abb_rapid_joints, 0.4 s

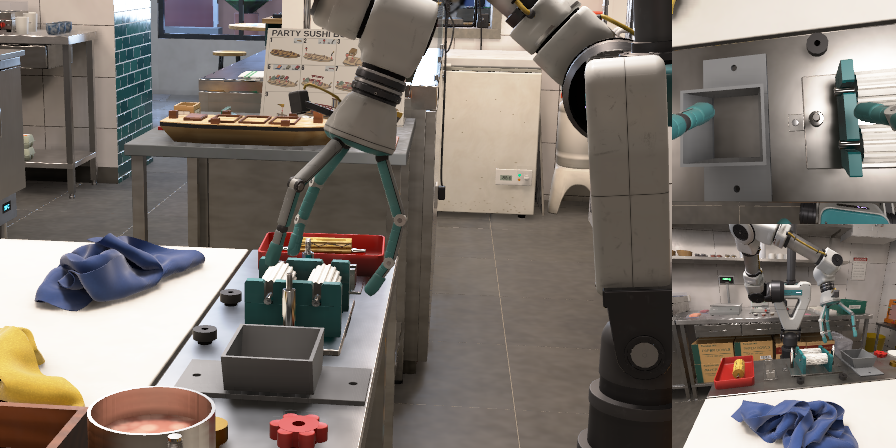R joints 137 4 -108 112 -76 57 41, 388 168 968, 29 17 -94, -41 -86 -29, 132, tips 0 -73 200, 63 37 200, -62 36 200. Torso joints 267. Base. Camera 83 1391 1309, 22 -95 -23, -97 -23 2
MoveAbsJ [137.0,3.9,-108.3,112.1,-75.6,57.2,40.8], vmax, fine, tool0;
g_MoveTo 132.3;
Set_thumb [0.0,-72.6,199.9];
Set_index [63.0,36.7,199.9];
Set_middle [-62.5,36.1,199.9];
Set_torso [266.9];
Set_base [0.0,0.0,0.0];

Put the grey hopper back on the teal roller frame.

MoveAbsJ [127.9,-1.0,-103.6,98.9,-73.5,60.1,3.2], vmax, fine, tool0;
g_MoveTo 132.9;
Set_thumb [0.0,-72.8,199.8];
Set_index [63.3,36.9,199.8];
Set_middle [-62.8,36.2,199.8];
Set_base [0.1,-0.1,0.0];
